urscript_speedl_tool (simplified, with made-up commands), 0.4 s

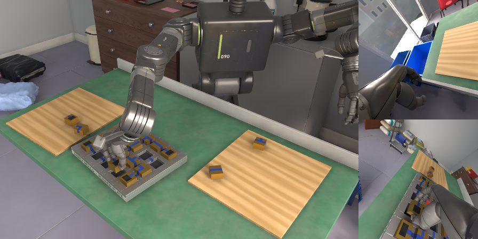R -182 639 714, 0 100 0, -70 0 72, 30, tips 15 24 124, 24 69 125, 7 70 125, -10 43 56, -22 42 51. L 514 563 844, 0 100 0, -7 0 100, 38, tips 15 -20 124, 24 -73 126, 6 -73 126, -10 -40 66, -22 -39 60. Base. Camera 704, 0 57 82, 100 0 0

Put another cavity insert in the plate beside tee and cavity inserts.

right: speedl(in_tool([0.002, -0.001, 0.033, 0.00, 0.00, 0.01]), a=5)
right: rq_move(213)
right: set_thumb([0.000, 0.000, 0.000])
right: set_index([0.000, 0.000, 0.000])
right: set_middle([0.000, 0.000, 0.000])
right: set_ring([0.000, 0.000, 0.000])
right: set_little([0.000, 0.000, 0.000])
left: speedl(in_tool([0.000, 0.000, 0.000, 0.00, 0.00, 0.00]), a=5)
left: rq_move(155)
left: set_thumb([0.000, 0.000, 0.000])
left: set_index([0.000, 0.000, 0.000])
left: set_middle([0.000, 0.000, 0.000])
left: set_ring([0.000, 0.000, 0.000])
left: set_little([0.000, 0.000, 0.000])
set_base([0.000, 0.000, 0.000])
